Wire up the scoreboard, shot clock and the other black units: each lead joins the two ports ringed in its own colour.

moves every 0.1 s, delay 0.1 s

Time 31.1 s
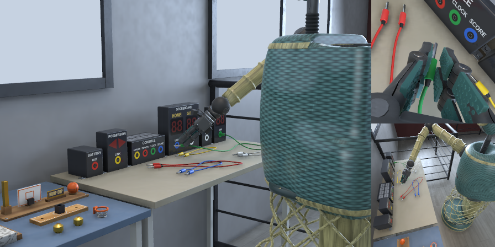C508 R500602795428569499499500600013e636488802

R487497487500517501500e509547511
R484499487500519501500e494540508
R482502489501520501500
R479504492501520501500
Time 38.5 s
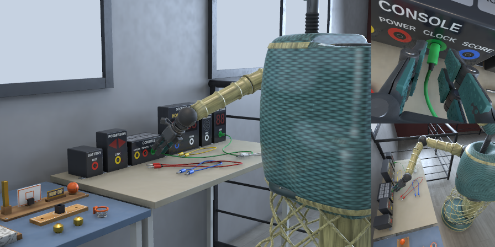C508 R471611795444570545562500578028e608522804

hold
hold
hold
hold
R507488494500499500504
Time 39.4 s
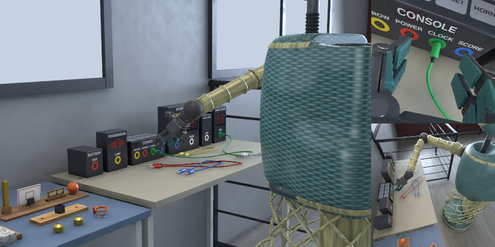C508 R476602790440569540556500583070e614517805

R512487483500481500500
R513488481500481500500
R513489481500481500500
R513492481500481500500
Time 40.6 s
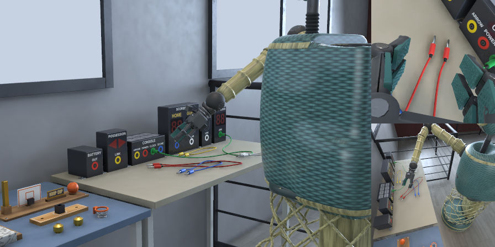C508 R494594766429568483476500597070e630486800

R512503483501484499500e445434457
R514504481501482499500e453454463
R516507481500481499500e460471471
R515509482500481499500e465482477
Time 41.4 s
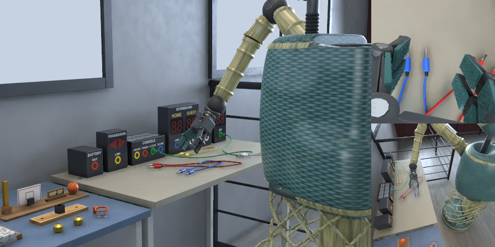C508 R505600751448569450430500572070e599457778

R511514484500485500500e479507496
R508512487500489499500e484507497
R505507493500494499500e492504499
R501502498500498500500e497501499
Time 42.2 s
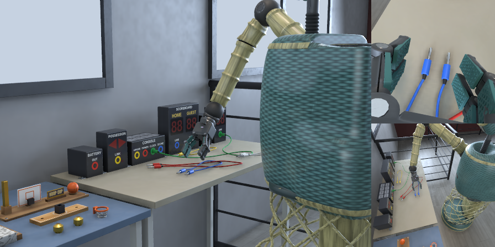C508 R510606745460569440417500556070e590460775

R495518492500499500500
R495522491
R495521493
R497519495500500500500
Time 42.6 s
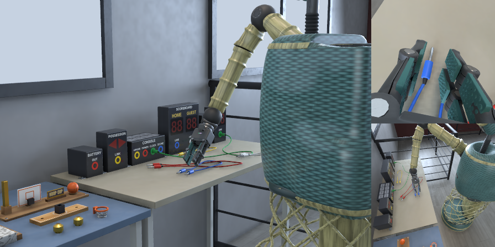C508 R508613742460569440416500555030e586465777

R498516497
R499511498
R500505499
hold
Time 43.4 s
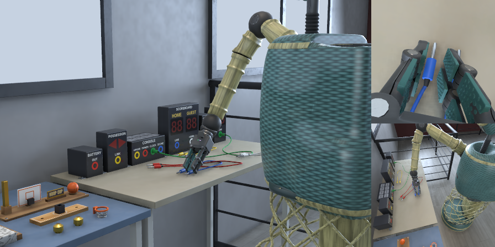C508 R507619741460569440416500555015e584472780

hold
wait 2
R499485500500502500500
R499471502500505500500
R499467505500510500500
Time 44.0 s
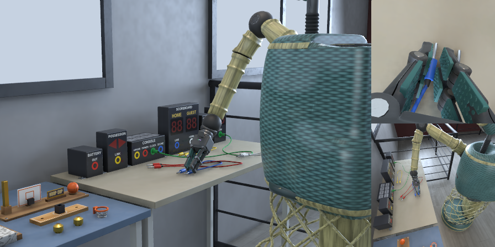C508 R507617741459569440417500556013e585470780

R499471507500516500500
R497475512499519500500
R497477515499520500500
R496479517500519500500
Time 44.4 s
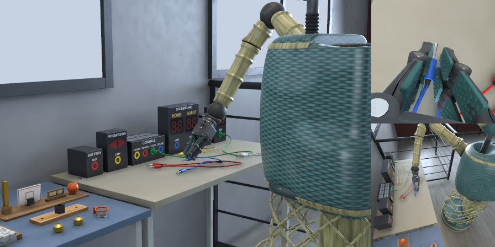C508 R506603745446569451433501575013e603462783

R495480519500519500500
R495485521500518501500
R495488521500517501500
R496491521500517500500
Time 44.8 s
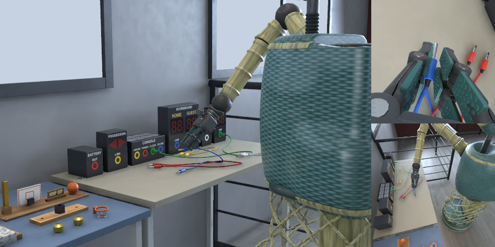C508 R504596752436569466454500589013e617465789

R495493522500517500500e555562532
R495495524500517501500e549565527
R495496526500518501500e540562521
R494498527500519501500e528555515
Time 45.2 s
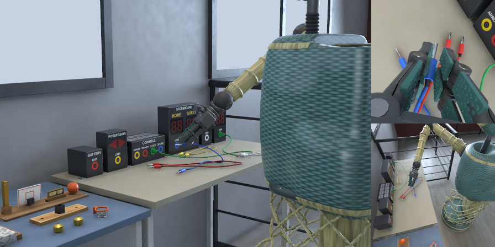C508 R502593762430569483477501597013e638487801

R494500528501519501500
R494501528501520501500
R493502527500520501500
R493505526500520501500
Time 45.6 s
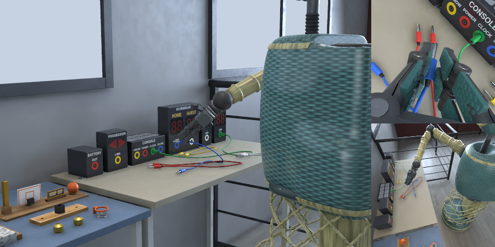C508 R499593775427569507510500600013e646508807

R493507525501519500500
R493508524501519500500
R493510523501519500500
R492513522500519500500
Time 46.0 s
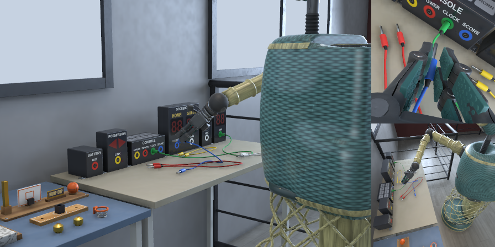C508 R497596787432568527538500593013e642516808

R490515520500520500500
R487517518501517500500
R484519515501510500500
R485517511
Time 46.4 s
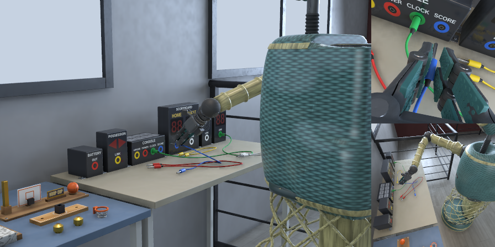C508 R493601795441568543559500581013e634520808

R491510505
hold
hold
hold
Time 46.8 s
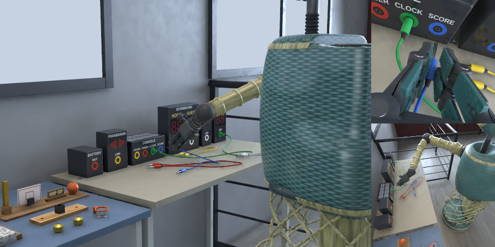C508 R489606799442568545561500579013e629523808

hold
R494505505
R488509510499500499500
R485509511
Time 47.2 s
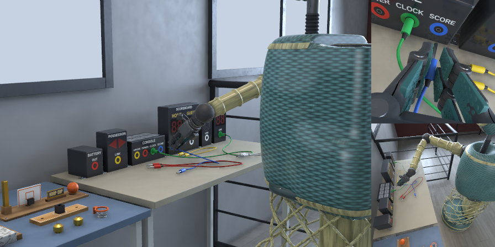C508 R488607799442568545561500579013e628523808

R486506510
R489502509
R491500508
R491499507e493502499
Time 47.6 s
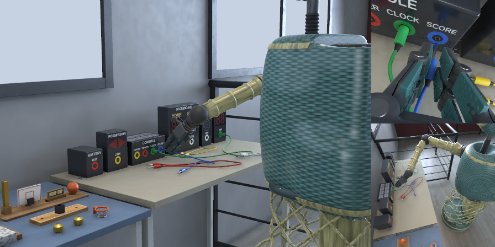C508 R483610804443569544561500579013e623524807

R491500507e492503499
R491500507e492503499
R491499507
R493500505
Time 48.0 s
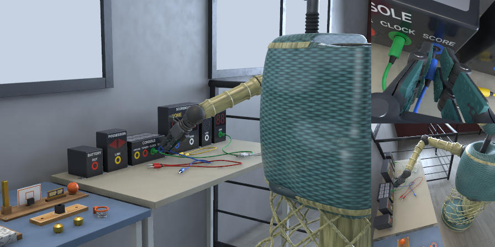C508 R479610807443569544561500579014e620525807

R496500503
R498500501
R500500500
hold
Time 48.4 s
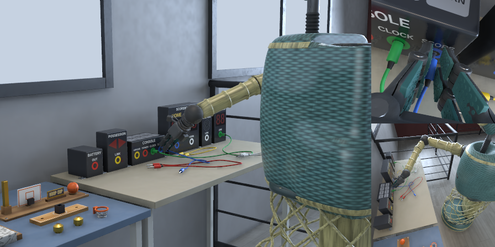C508 R478610808443569544561500579013e619525807

R500500499
hold
hold
R500499499500500500510
R500499499500500500509
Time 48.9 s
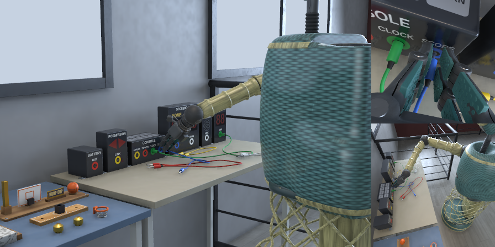C508 R478610808443569544561500579013e619525807

hold
R500500500
R505502496
R514504488
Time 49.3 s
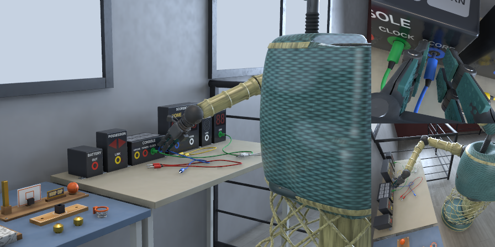C508 R478610807443569544561500579023e619525807

R516503487
hold
hold
R498501500
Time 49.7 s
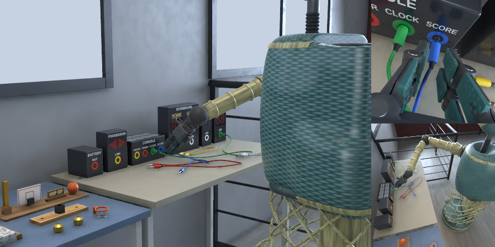C508 R483611804443569544561500579023e623526807

R499500500500500500477
hold
hold
hold
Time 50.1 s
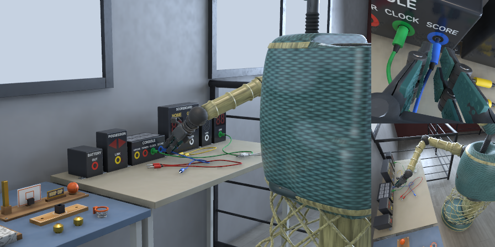C508 R482611804443569544561500579005e623526807

R500500499
hold
R497500501
R493500505
R489499508
R487499510
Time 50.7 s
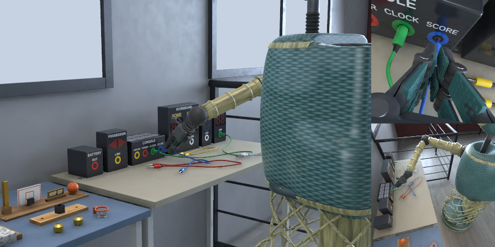C508 R482611804443570544561500579004e622526807

R487501510
R489500509
R489500509
R488500509
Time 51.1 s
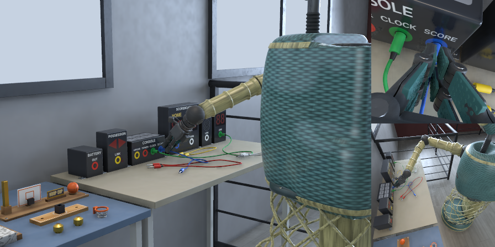C508 R480611806444571543561500579004e620525807

R491500507502500502500
R494500505
R497500502
R499501500
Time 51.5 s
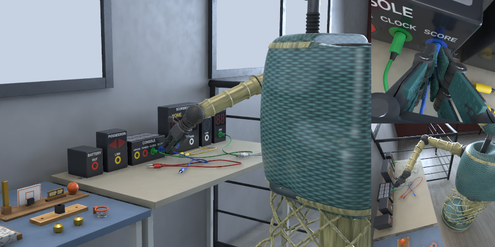C508 R480611806445571544562500579004e619524807

R500501499
hold
R500500500500500500522
hold
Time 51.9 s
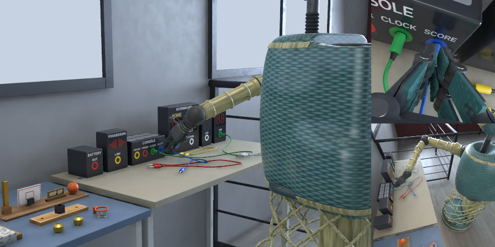C508 R480611806443569545562500579004e620525807

R499500501
hold
hold
R499499498
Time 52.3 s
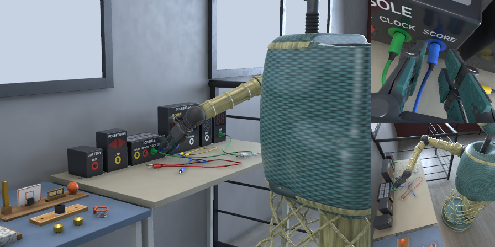C508 R480611806443569545562500579028e620525807

hold
hold
R500500500
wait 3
R505488494500500501504
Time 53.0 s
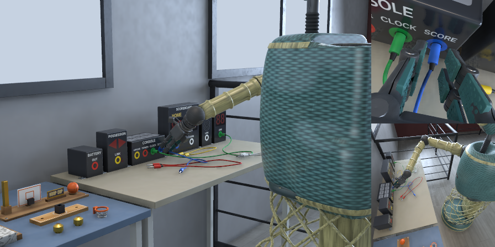C508 R480611806443569545562500579028e620525807

R510478487500498501500
R509478483501492501500
R504487483501486500538
R498495482500483500500
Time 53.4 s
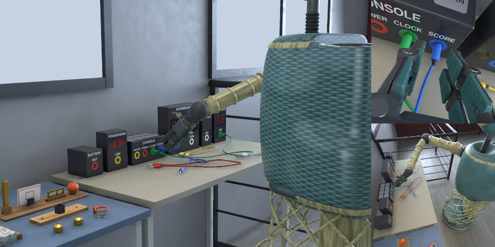C508 R483604801440568542558500582032e625521807

R495498481500483501500
R493501481500483501500
R492501481500482500500e502494500
R492502481500482500500e498491499
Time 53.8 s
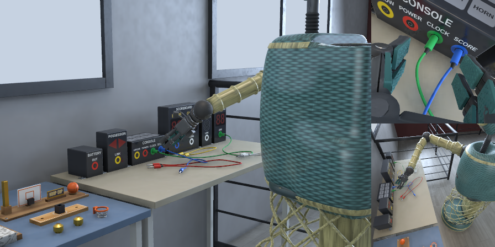C508 R481603793431568526536500593070e628518807

R493503481500482501500
R493503480500482501500
R493502481500482500500
R493502480499482500500
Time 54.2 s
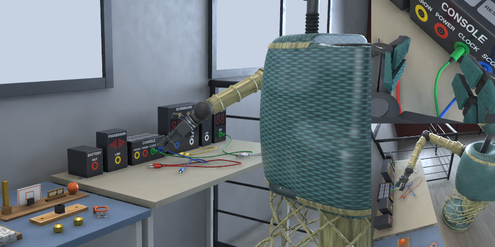C508 R478604785426567507509500600070e626513807

R492502481499483500500
R493502482500485500500
R494501484500488500500
R497501490
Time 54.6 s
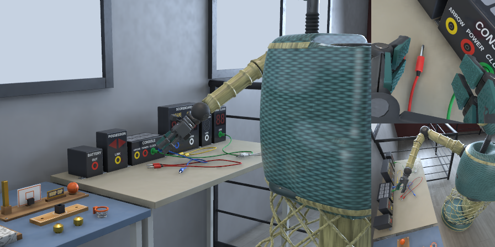C508 R475605777426566488484500599070e614498802

R499500496500498500500
hold
R500500500
R499502499500500500460
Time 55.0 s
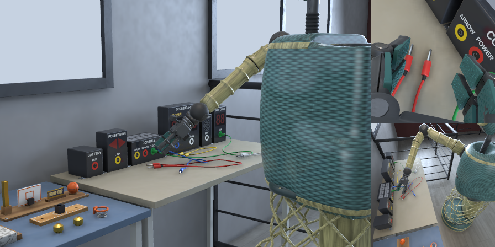C508 R475605775427566484479500598070e609493799

R495509498
R492518498
R491522498
R492521498500499500500
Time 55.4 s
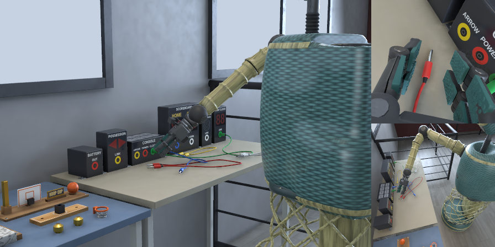C508 R473609774427566484478500598032e608497800

R494518498
R496516499
R499512500
R500505500
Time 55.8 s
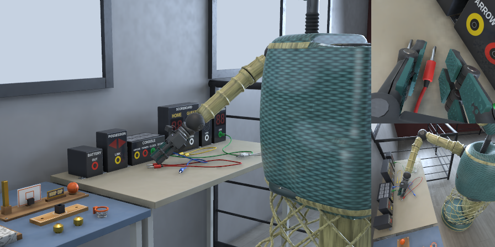C508 R470618773427566483477500597030e605506801

hold
R500501499500500499470
hold
hold
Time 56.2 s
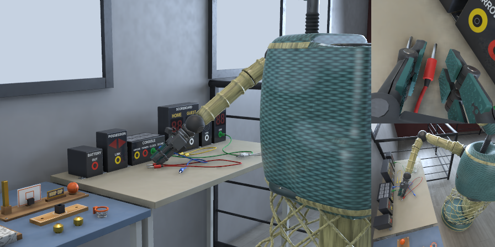C508 R470619773427567483477500597030e605507801

hold
hold
hold
hold
hold
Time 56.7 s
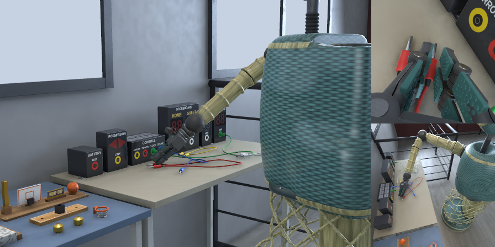C508 R470619773427567483477500597013e604506801

R500488500500502500500
R500476499500504500500
R501476499500510500500e526517509
R501484499500516500500e531541513
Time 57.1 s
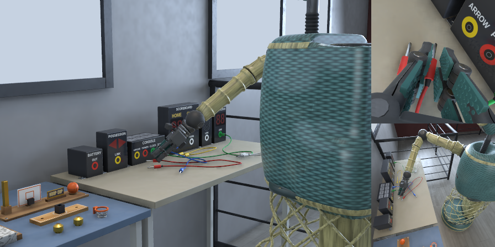C508 R470613773427567487482500598013e607505802

R502489501500519501500e529551512
R503489501500519502500e519541507
R503489500501519501500e511531504
R504489499501519501500
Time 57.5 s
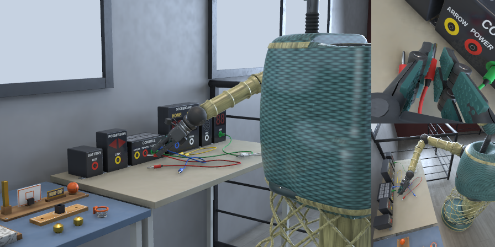C508 R471608773426566507509500600013e618521806

R505490499500519501500
R506492498500519501500
R506492498501519500500
R507493498501519500500
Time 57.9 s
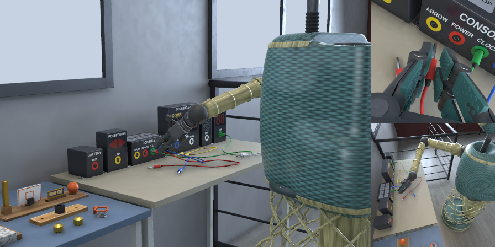C508 R474604773430566527537501593013e618529807

R506495500500519500500
R504499502500518500500
R496508507500511499500
R489515510501504499500
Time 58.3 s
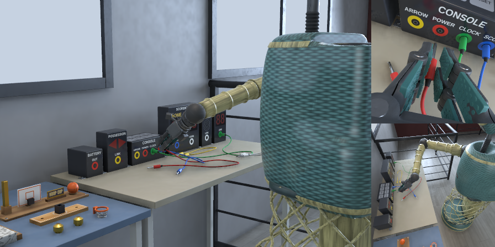C508 R476602774439565545560501580014e612532805

R491512507500501500500
hold
hold
hold
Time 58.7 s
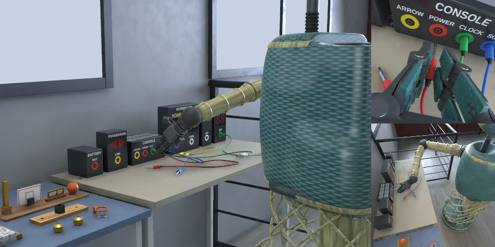C508 R473606777440565546561500579014e609534804

hold
R494505505500501499500
R488509510
R485510511499501499500
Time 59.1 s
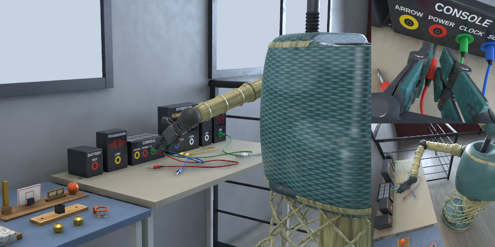C508 R471607778441566547562500579014e608534804

R486507510499501499500
R489502509
R491500507
R491499507
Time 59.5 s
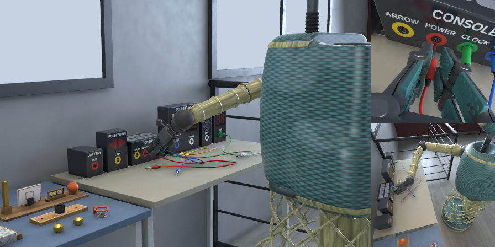C508 R465610783442567547563500578014e603535803

R490499507
R490499507
R491500507
R493499506
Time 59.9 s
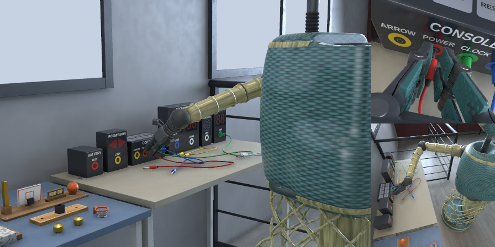C508 R462610785442567546563500578014e601535802

R495499504
R498499502
R500499501
R500500500
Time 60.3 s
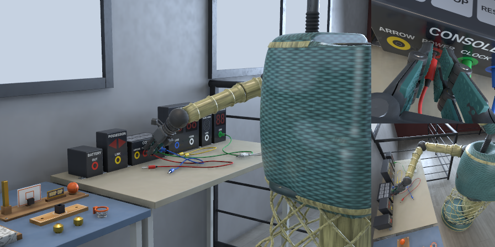C508 R461610786442567546562500578014e601535802

hold
hold
R500500500500500501510
R500500500500500501509
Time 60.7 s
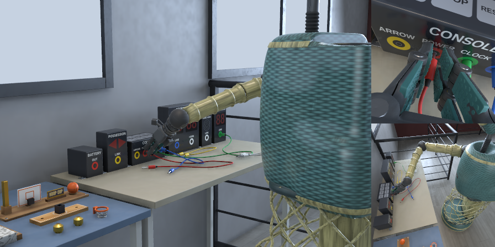C508 R461610786442567546562500578014e601535802

R500500500
hold
R505501495
R515503488
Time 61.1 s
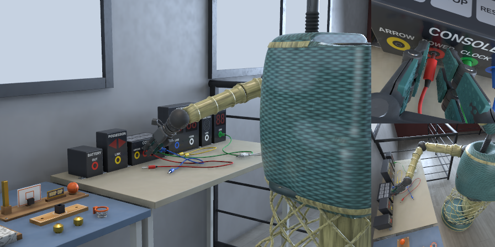C508 R461610786441567546562500578023e601535802

R516503487
hold
hold
hold
